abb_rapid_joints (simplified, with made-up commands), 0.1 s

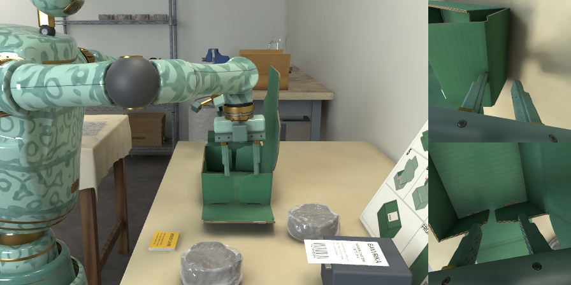R joints 110 28 -98 85 -117 100 -63, 588 -134 88, 6 2 -100, 100 -1 6, 55. L joints 90 55 -80 102 117 -60 -132, 577 165 85, 25 -63 -73, 21 78 -59, 37. Torso joints 210. Base. Camera 555 -1177 418, -3 97 -25, 100 3 0
T_ROB_R: MoveAbsJ [110.0,27.9,-97.6,84.9,-117.1,99.8,-63.5], v10, fine, tool0;
T_ROB_R: g_MoveTo 55.2;
T_ROB_L: MoveAbsJ [89.5,55.1,-79.6,101.5,117.0,-60.0,-132.4], v10, fine, tool0;
T_ROB_L: g_MoveTo 36.6;
Set_torso [210.5];
Set_base [0.0,0.0,0.0];

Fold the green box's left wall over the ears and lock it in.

T_ROB_R: MoveAbsJ [109.2,27.5,-98.1,83.8,-116.9,99.6,-63.9], v80, fine, tool0;
T_ROB_R: g_MoveTo 56.4;
T_ROB_L: MoveAbsJ [95.4,49.1,-83.7,102.6,110.6,-61.5,-120.4], v300, fine, tool0;
T_ROB_L: g_MoveTo 57.5;
Set_torso [207.9];
Set_base [-0.1,0.0,0.0];
